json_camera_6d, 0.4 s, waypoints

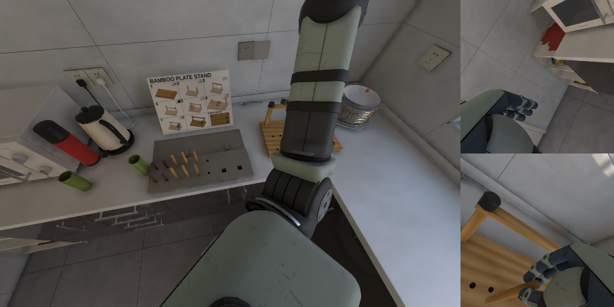R 301 -171 704, 0 56 83, 40 -76 51, 6, tips 13 30 104, 20 48 105, 5 49 105, -8 35 49. L -571 332 195, -1 55 84, 99 10 -6, 81, tips 13 10 103, 18 -89 104, 3 -89 105, -11 -90 102. Base. Head -48 56. Camera 1501, 0 -55 -83
{"right": {"position": [0.301, -0.171, 0.704], "rotation": [-0.917, -0.330, 0.223, 0.399, -0.762, 0.510], "gripper": 0.006, "thumb": [0.013, 0.030, 0.104], "index": [0.020, 0.048, 0.105], "middle": [0.005, 0.049, 0.105], "ring": [-0.008, 0.035, 0.049]}, "left": {"position": [-0.571, 0.332, 0.195], "rotation": [0.117, -0.829, 0.547, 0.993, 0.101, -0.059], "gripper": 0.081, "thumb": [0.013, 0.010, 0.103], "index": [0.018, -0.089, 0.104], "middle": [0.003, -0.089, 0.105], "ring": [-0.011, -0.090, 0.102]}, "base": [0.000, 0.000, 0.000], "head": [-0.837, 0.986]}

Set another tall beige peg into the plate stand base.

{"right": {"position": [0.367, -0.121, 0.701], "rotation": [-0.840, -0.452, 0.301, 0.543, -0.699, 0.464], "gripper": 0.000, "thumb": [0.013, 0.033, 0.103], "index": [0.020, 0.048, 0.105], "middle": [0.005, 0.046, 0.103], "ring": [-0.008, 0.035, 0.049]}, "left": {"position": [-0.570, 0.332, 0.194], "rotation": [0.117, -0.829, 0.547, 0.993, 0.102, -0.058], "gripper": 0.081, "thumb": [0.013, 0.010, 0.103], "index": [0.018, -0.089, 0.104], "middle": [0.003, -0.089, 0.105], "ring": [-0.011, -0.090, 0.102]}, "base": [0.000, 0.000, 0.000], "head": [-0.835, 0.986]}
